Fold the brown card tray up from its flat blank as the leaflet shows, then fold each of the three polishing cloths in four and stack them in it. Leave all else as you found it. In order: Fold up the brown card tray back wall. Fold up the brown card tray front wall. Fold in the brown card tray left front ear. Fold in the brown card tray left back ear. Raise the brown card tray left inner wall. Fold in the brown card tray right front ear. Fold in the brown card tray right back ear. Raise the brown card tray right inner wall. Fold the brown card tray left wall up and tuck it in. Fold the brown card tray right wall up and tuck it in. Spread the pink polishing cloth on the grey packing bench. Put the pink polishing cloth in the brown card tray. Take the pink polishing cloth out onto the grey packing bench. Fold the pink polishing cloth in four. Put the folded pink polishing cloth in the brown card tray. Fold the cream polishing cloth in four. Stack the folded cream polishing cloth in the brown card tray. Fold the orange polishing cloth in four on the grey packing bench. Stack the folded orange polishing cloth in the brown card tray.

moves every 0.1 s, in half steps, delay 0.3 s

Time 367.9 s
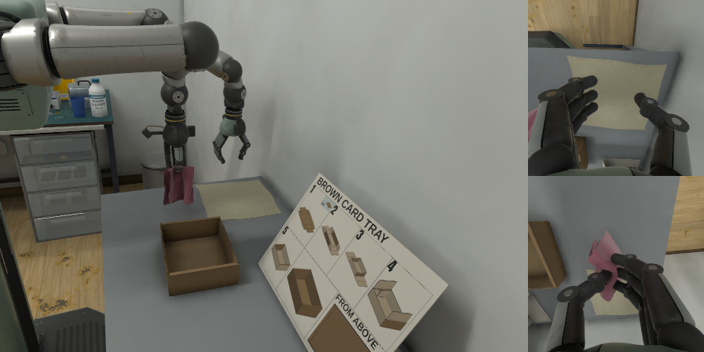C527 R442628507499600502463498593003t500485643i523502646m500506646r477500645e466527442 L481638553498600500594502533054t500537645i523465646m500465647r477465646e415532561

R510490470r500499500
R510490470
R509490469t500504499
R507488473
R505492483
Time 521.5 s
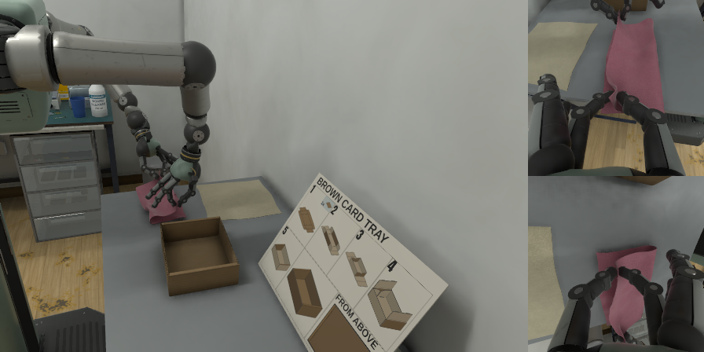C527 R445656498474596486416471455000t500493647i523578645m500510648r477587641e465541448 L418657544547562437414518453000t500510646i523411640m500492649r477422645e335555606

R512518503496500507500 L510518503
R506510502 L504510499
R502502499
hold
hold
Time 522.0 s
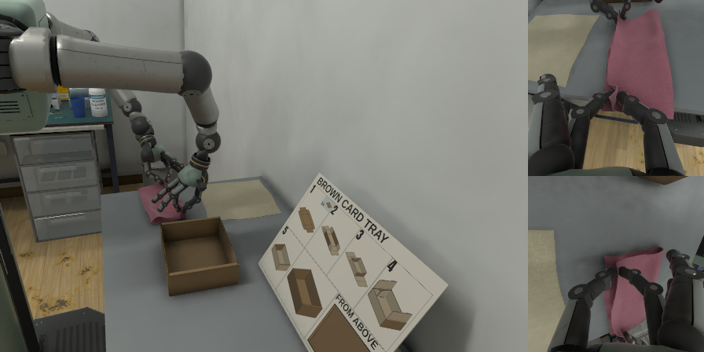C527 R448662499467593483418463456000t500493647i523578645m500510648r477587641e462546453 L421663545547562437414518453000t500510646i523411640m500492649r477422645e339558606

hold
hold
hold
R495500496 L502500501
R491500493 L505500504502502501500m500517492
R491500493 L507500504t500495497i500496497m500510494r500494497
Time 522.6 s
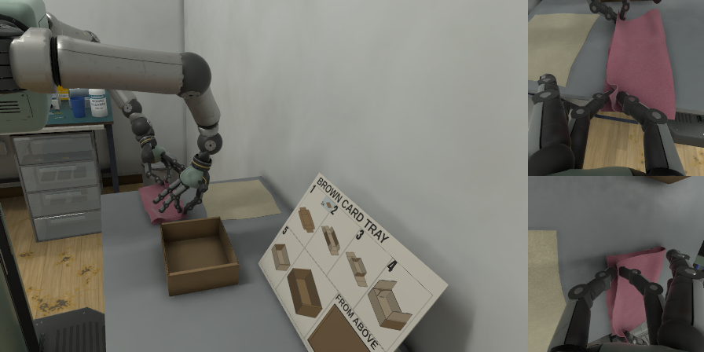C527 R449662499467593483418463456000t500493647i523578645m500510648r477587641e462546453 L421663545547562437414518452000t500510646i523411640m500492649r477422645e339558606

R493500494 L508498502t500505499i500492494m500497497r500484491
R496500491 L506498500t500512499m500488498r500482489
R499500489 L506498500t500501500i500487489m500501499r500483489
R502500494t500505496i500506497m500490495r500504497 L510496503t500501500m500499500r500487491
R505498497t500494498i500516491m500502497r500508495 L511496505t500501500m500499500
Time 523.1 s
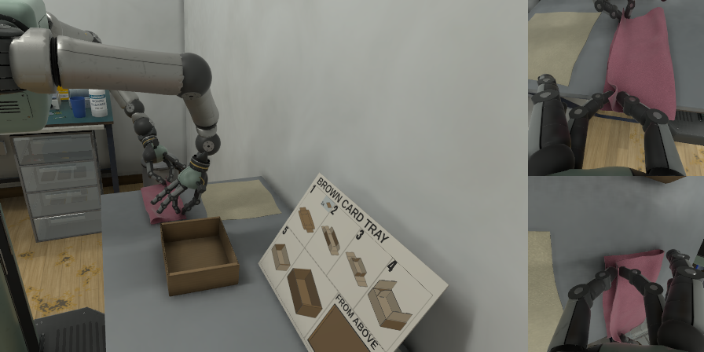C527 R447662497467593483418463456000t500493647i523578645m500510648r477587641e462546452 L423663546547562437413518453009t500515645i523407637m500487646r477408637e341558606

R504498499t500486498i500517490m500510498r500514489 L513496506t500506500i500493493m500494500
R504496501t500498499i500513491m500496499r500513490 L512494508t500501500i500493494m500498500e515496500
R508494502t500499500i500512491m500499501 L512482510t500503500i500496496m500497500e508488502
R512492503t500499500m500499500 L513470514t500505500i500496496m500495500r500498498e503486503
R512490503t500495500i500507495m500506500 L512466518t500508500i500499499m500492500e499484504
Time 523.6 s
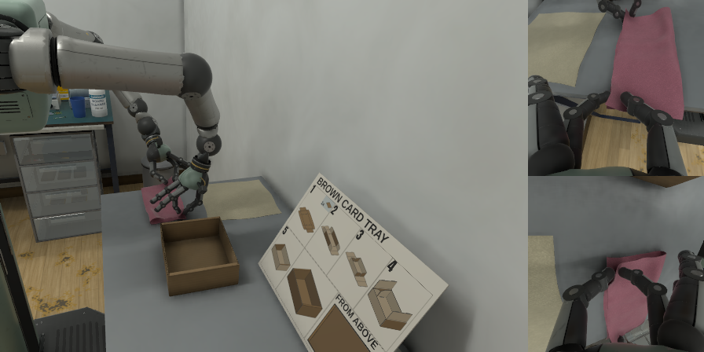C527 R448662497467593483418463456011t500485645i523593636m500514646r477598633e462546452 L426663548547562437413518453014t500517645i523401632m500485647r477399631e343558605

R512488503500502500500t500499500m500502500 L510464517499500502500
R508474500501506496500t500497500m500503500 L507464510501496511500
R504458499503510490500t500495500m500505500 L507460506503490519500
R503452497503514488500t500491500m500509500 L505458504504488524500
R501452496503514488500 L503458503504488524500
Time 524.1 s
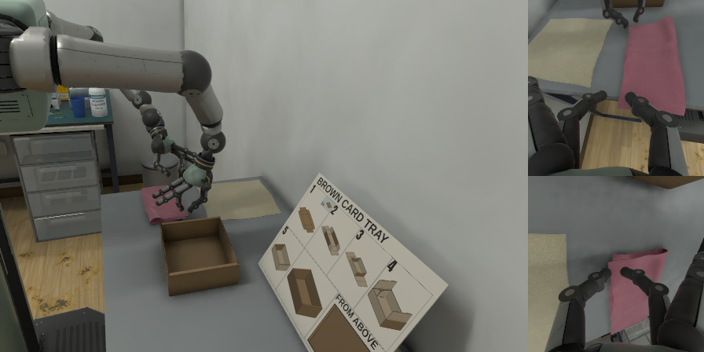C527 R452657499469594484416465458012t500484645i523603629m500514647r477602629e463544452 L429653553545565439414513451028t500524645i523397629m500478647r477399631e341553607

R501452498503514488500 L505458504502490523500
R500456500503514488500 L505462504502490523500
R500472500 L504476501502494515500
hold
hold
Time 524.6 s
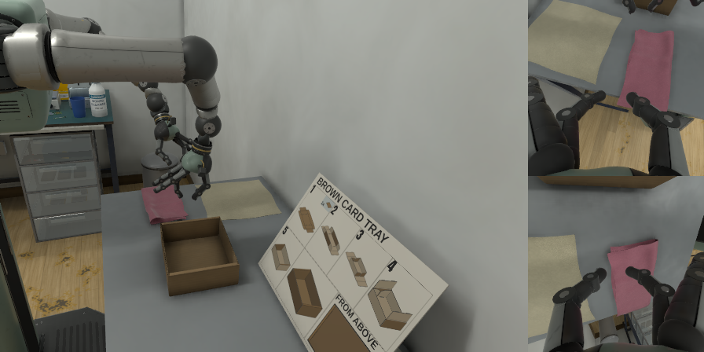C527 R452645499477597490408475469029t500476645i523603629m500523647r477602629e467535443 L431643555536575445418497442029t500525645i523397629m500477647r477399631e342547608

hold
L499498498
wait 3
B500505500
B500513500
B500522500
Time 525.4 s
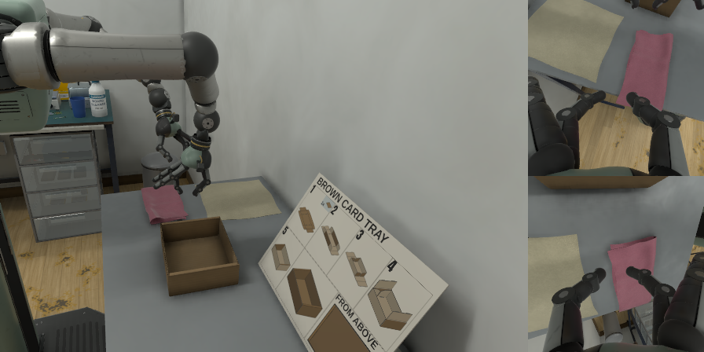C527 R452645499477597490408475469029t500476645i523603629m500523647r477602629e467534443 L431643555536575445418496442029t500525645i523397629m500477647r477399631e342546608

R495498503 B500530500
B500538500
B499545500
B499551501
B500555501
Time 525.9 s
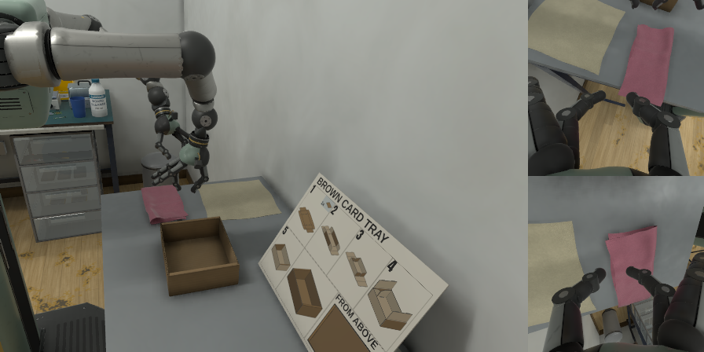C527 R448645508477597490408475469029t500476645i523603629m500523647r477602629e461534455 L427643564536575445418496442029t500525645i523397629m500477647r477399631e337546619

B500560500
B499563500
B499565500
B500564500
B500564500
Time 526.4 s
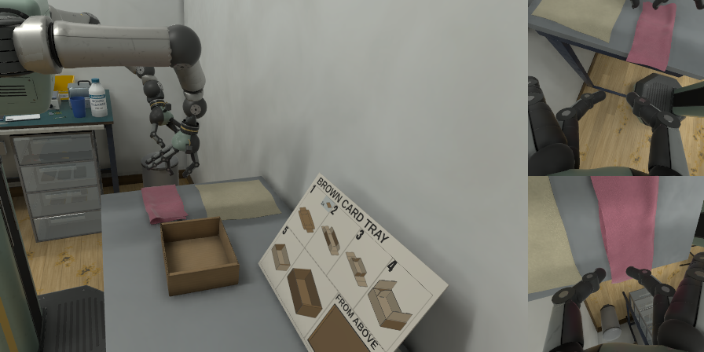C527 R436645535477597490408475469029t500476645i523603629m500523647r477602629e449534483 L414643591536575445418496442029t500525645i523397629m500477647r477399631e324546647

B499562501
B499559501
B500555500
B500548500
B500542500
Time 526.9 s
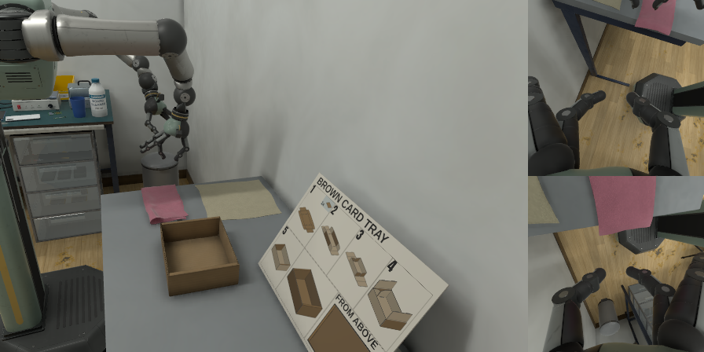C527 R420645570477597490408475468029t500476645i523603629m500523647r477602629e435534514 L398643625536575445419496442029t500525645i523397629m500477647r477399631e310546678

B500536500
B500528500
B500519500
B500511500
hold
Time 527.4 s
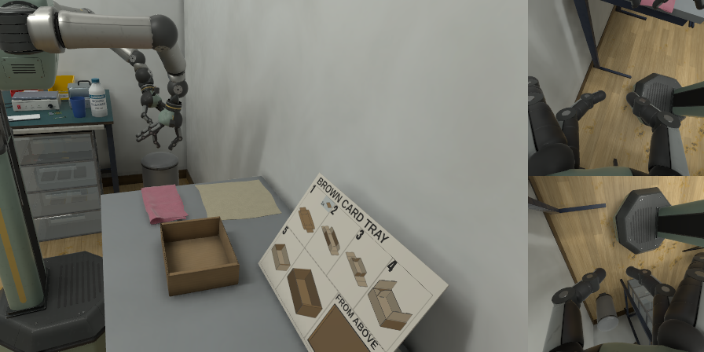C527 R412645589477597490408475468029t500476645i523603629m500523647r477602629e426534533 L390643644536575445419496442029t500525645i523397629m500477647r477399631e301546698

hold
hold
hold
hold
R493500490498512491500t500499500m500501500 L498498499515532475500
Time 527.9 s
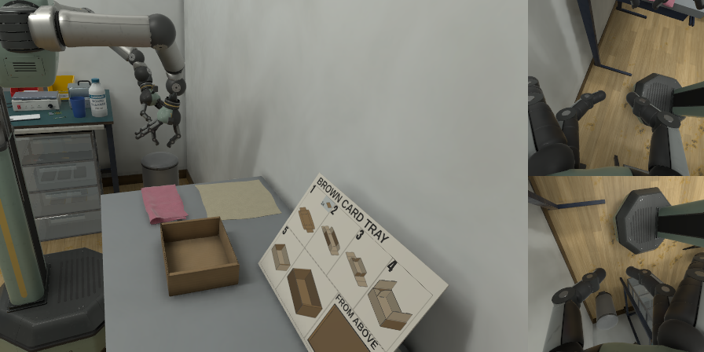C527 R411645592477597490408475468029t500476645i523603629m500523647r477602629e425534536 L389643647536575445419496442029t500525645i523397629m500477647r477399631e300546700

R487502478498524485500t500496500m500504500 L499498498532566451500
R485504473498528483500t500492500m500508500 L499496496539578442500
R485504473498528483500t500491500m500508500 L499496496539578442500e510488501
R484504475497526482500 L501498498539578442500
R486504475497526481500 L501498498539578442500
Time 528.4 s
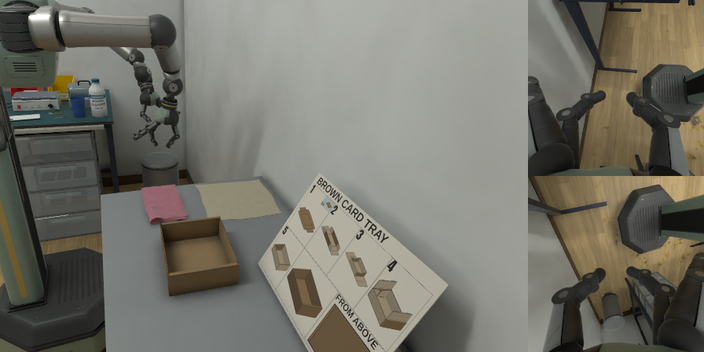C527 R409646590483598491404482479033t500474645i523603629m500525647r477602629e426535532 L388643648536575445407523471029t500525645i523397629m500477647r477399631e300545701

R486504477497528481500 L498498499539578442500
R484504475497528482500 L499500498539578442500e513490499
R484502475497526482500 L499498498539578442500e506496500
R486504475497528482500 L499498498539580442500
R486506477497528482500 L499498498539580442500
